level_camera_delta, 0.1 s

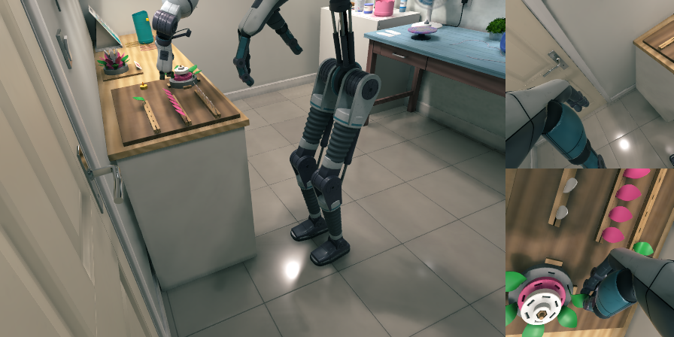R -443 486 1581, -30 59 75, -16 75 -65, 0, tips 21 49 153, 34 67 155, 9 68 154. L 27 251 822, 27 96 12, 87 -30 39, 119, tips 22 14 152, 30 -130 154, 6 -130 154. Base. Camera 1398, -4 56 83, 100 7 0

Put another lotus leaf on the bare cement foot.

R501509499500500500501t501506499i499496499m500497499 L500500500 B500500500
